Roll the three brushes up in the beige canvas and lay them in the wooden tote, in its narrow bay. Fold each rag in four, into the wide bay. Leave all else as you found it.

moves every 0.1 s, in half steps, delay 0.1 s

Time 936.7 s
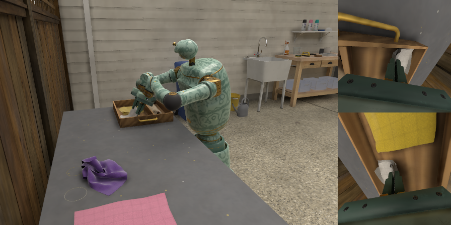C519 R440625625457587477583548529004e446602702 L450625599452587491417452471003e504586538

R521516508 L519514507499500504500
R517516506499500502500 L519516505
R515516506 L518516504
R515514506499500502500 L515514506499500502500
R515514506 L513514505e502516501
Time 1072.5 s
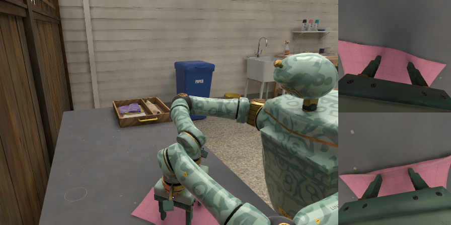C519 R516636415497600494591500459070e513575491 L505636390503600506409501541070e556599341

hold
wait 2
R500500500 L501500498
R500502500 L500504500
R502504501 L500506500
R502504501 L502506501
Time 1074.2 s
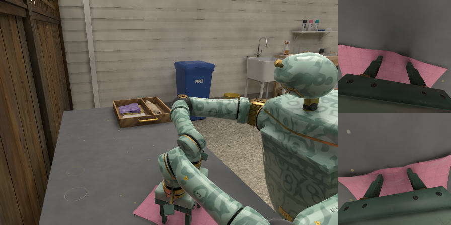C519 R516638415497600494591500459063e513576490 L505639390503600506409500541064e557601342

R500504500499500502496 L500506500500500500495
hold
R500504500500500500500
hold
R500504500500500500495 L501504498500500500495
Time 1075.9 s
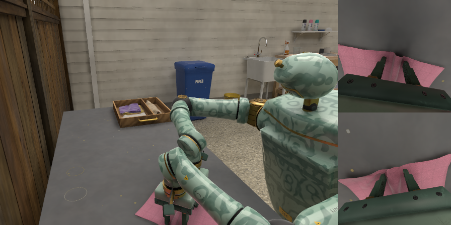C519 R516639415497600494591500459046e513577491 L505639390503600506409500541045e557601342

hold
R499506502 L501506498500500500500
hold
R500506500500500500494 L500506500500500500495
hold
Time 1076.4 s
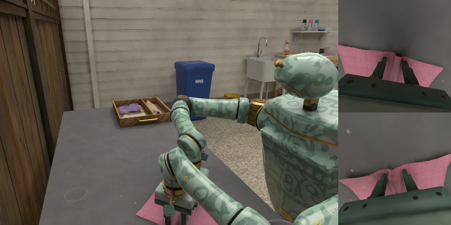C519 R517639415497600493591500460035e513577491 L505639390503600507409500541036e557601341

hold
hold
R497504501500500500496 L500506500500500500495
hold
R500506500
R500506500
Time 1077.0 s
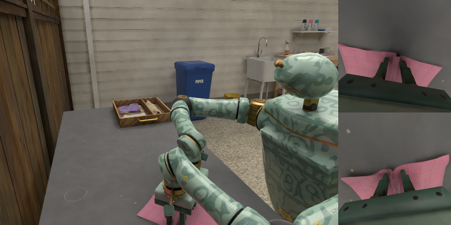C519 R516638415497600493591500460032e513577491 L505639390503600507409500541031e557601341

R500506500500500500494 L500506500500500500495
hold
hold
hold
R499506502500500500495 L501508498501500498495
hold
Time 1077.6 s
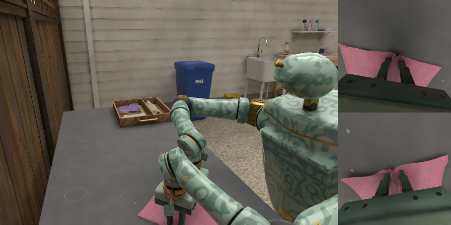C519 R516638415497600493591500460022e513577491 L505639390503600507409500541022e557601341

L500506500500500500500
hold
R500506500502500501495 L500506500500500500495
hold
hold
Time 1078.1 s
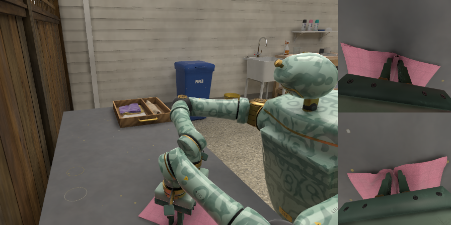C519 R516638415497600494592501460018e513577491 L505639390502600507409500541017e557601341

hold
R499506502500500500494 L501508498500500500495
hold
L501506498
L500506500
R499506502500500500496 L500506500499500497495
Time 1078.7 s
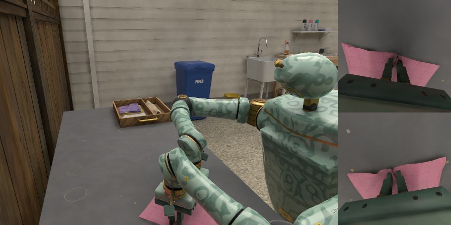C519 R516638415497600494591500460012e513577491 L505639390502600507409499541013e557602341

hold
R500506500501500498497 L501506498500500500500
hold
R500506500500500500497 L501506498500500500497
hold
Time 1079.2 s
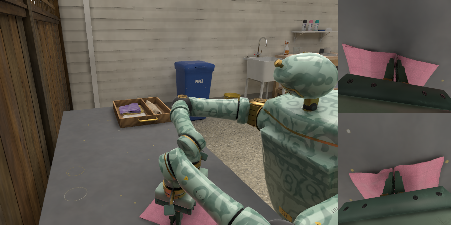C519 R516638415497600494591500460004e513577491 L505639390502600507409499541006e557601341

L500508500
R499506502500500500504
L500506500
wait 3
R500502500 L501502498
R500496500 L501498498
R500488500500502500500 L500490500
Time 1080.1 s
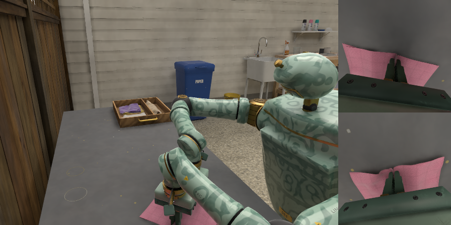C519 R516638415497600494592500460003e513577491 L505639390503600507409500541004e557601341

R500478500 L502478501
R502468501501502498500 L502468501
R500462500 L501462498
R499454497 L501454498
R501450498 L501450498499500497500
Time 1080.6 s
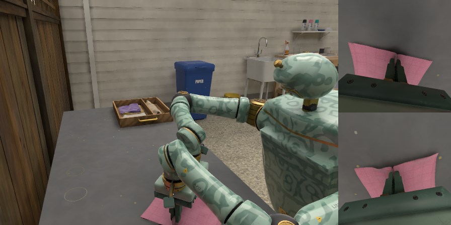C519 R516631415498600494591500458003e514572491 L505632390503600507409500541004e556597341

R501446498 L501446498
R499444497 L499444497500500500500
R497442497 L499444497
R499444497 L498446495
R493446495501496503500 L496446494499496502500
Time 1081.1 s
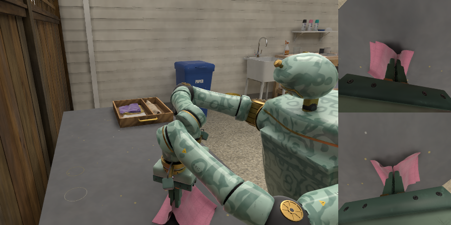C519 R516617415497600494591500459003e515563490 L504618389503600507409500541004e554585340

R484448492501492503500 L491446490501492503500
R473452488502488505500 L487450482502486505500
R464454482503482508500 L481454476503482508500e504478491
R458456480502478511500 L476456472503478510500e504482489
R453458478502476511500 L475460471502474511500
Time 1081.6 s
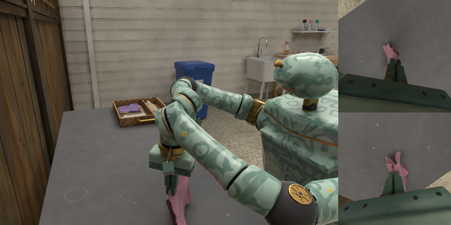C519 R509604411494600495595504469003e516556487 L501605385498600508405496531004e555576339

R449462476503474514500 L475462471501472513500
R449466472503472514500 L473464469501472513500
R447472469501472515500 L474470467501472513500
R444478468499470515500 L472476468501472515500
R442482467498470516500 L472482468499470515500
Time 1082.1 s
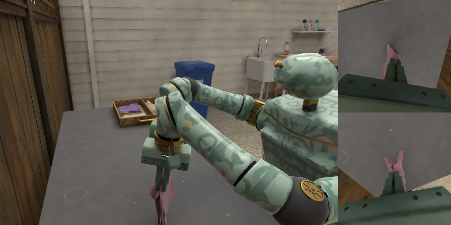C519 R496595404484599494599515493003e516555478 L494596377485599507401484506004e556571336

R443484465498470516500 L472482468499470515500
R443486465497470518500 L472482466498470516500
R443486465497470518500 L472482466500470517500
R448486468498474516500 L475486471499472515500
R455488472499476515500 L478486474499476513500
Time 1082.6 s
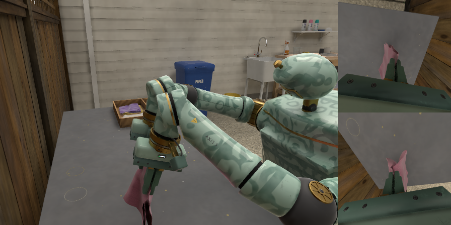C519 R481591395474596487594528519003e515559469 L486592368471596500406471480004e558570333

R468490482500484511500 L486490482499484508500
R481494488499490508500 L492492488500490506500
R489498494
R496500499499498502500 L501498498
hold
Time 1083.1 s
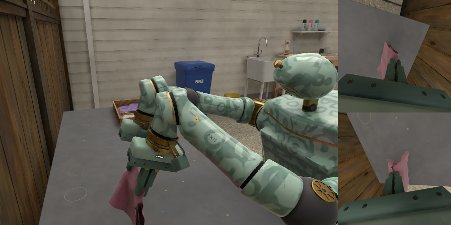C519 R474589390470594483589534529003e516562464 L483590364465594496411466470004e558569332

hold
hold
hold
B500497500
B500492500
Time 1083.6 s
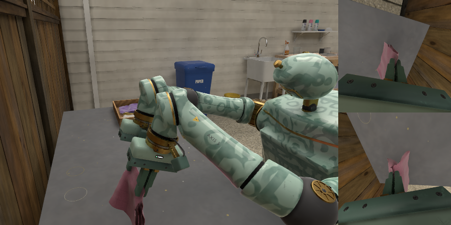C519 R474589390470594483589534529003e516562464 L483590364465594496411466470004e558569333

B499487500
R500498504 B499482500
B499478500
B499473500
B499468500
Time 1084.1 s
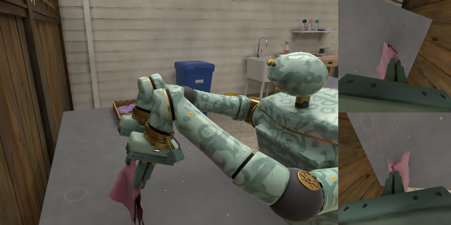C519 R472589399470594483589534529003e514562471 L481590373465594496411466470004e556569339

B499462501
B499459500
B498455500
B498450500
B498447500
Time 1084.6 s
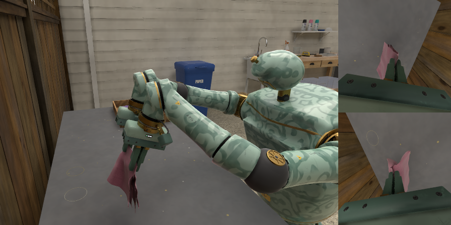C519 R466589419470594483589534530003e508562490 L475590393466594496411466470004e550569359

B498443500
B498441500
B498437501
B497435500
B497432500
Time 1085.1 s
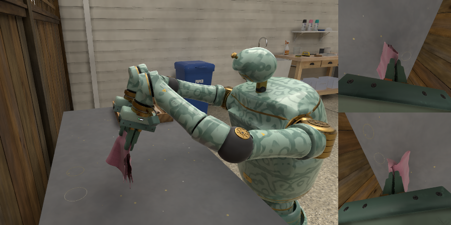C519 R456589452470594483589534530003e497562525 L465590426466594496411466470004e540569394

B497429500
B497428501
B497427500
B498426500
B498425500
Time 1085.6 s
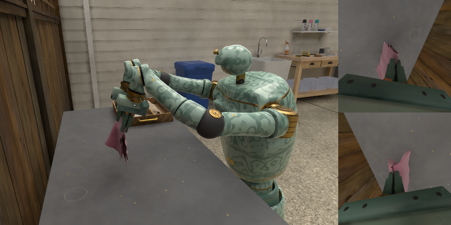C519 R447589484470594483589534530003e489562554 L456590458465594496411466470004e532569423

B497425500
B497425500
B497424501
B497426500
B497426500
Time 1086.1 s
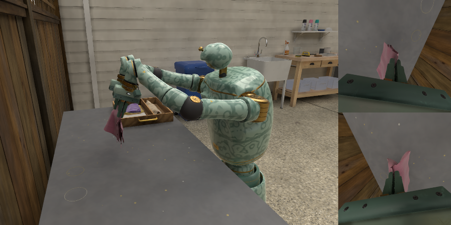C519 R436589522470594483589534530003e478562592 L444590496465594496411466470004e520569460

B497427500
B497429500
B498431501
B498434500
B498436500
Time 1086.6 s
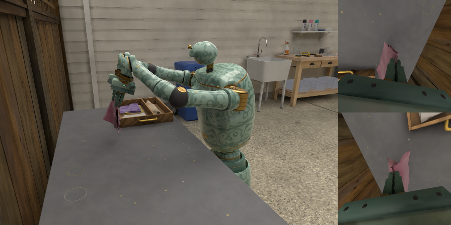C519 R425589558470594483589534530003e467562628 L434590532465594496411466470004e510569496

B497440500
B498443500
B498445501
B498450500
B498454500
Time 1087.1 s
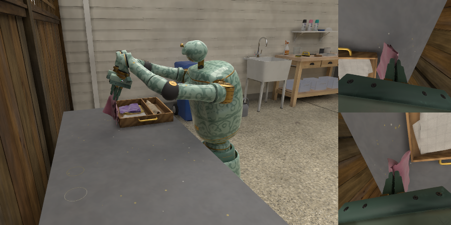C519 R416589587470594483589534530003e458562658 L425590561466594496411466470004e501569526

B498458500
B499461500
B499466500
B499472500
B499476500
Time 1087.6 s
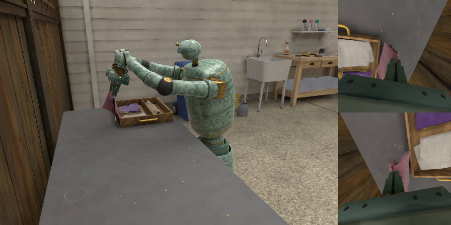C519 R410589608470594483589534530003e451562681 L419590582466594496411466470004e494569550

B499481500
B499486500
B500491500
hold
hold
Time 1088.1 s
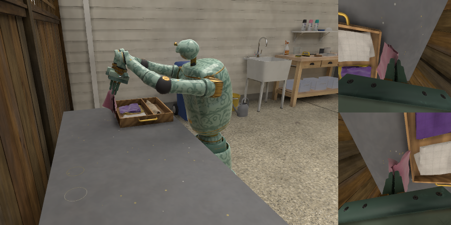C519 R408589614470594483589534530003e449562687 L417590588465594496411466470004e492569556

hold
hold
hold
hold
hold
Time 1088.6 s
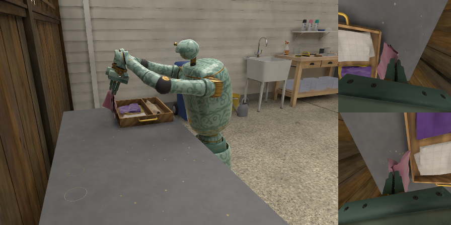C519 R408589614470594483589534530003e449562687 L417590588466594496411466470004e492569556

R502498501 L502498501
hold
hold
hold
hold
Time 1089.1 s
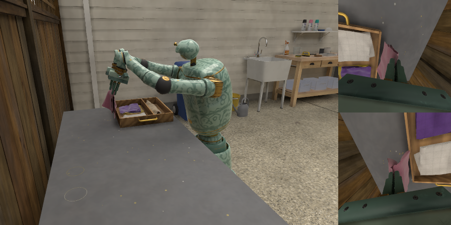C519 R408589614470594483589534530003e449562687 L417590588466594496411466470004e492569556

hold
hold
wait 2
R498500499 L498498499
R493500497499500502500 L493500497499500502500
R484502496 L485502494499498504500
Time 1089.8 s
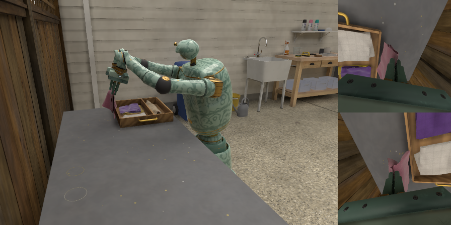C519 R408589613470594483589534530003e449562686 L417590588466594496411466470004e492569556

R479504494499498504500 L481504493499498504500
R477510493498498506500 L479508494499498504500
R481516493 L481514495498500506500
R489524496 L486522497
R494528498501500503500 L494528498
